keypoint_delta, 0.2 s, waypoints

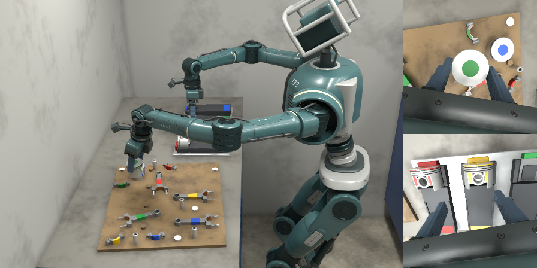R -74 914 1821, -4 100 -9, -6 9 99, 80. L -263 896 1438, -25 95 18, 37 -8 93, 57. Base. Camera 1025, -2 48 88, 100 4 0

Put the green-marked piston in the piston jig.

R533481497511486475457504462 L537498525553485520519500569
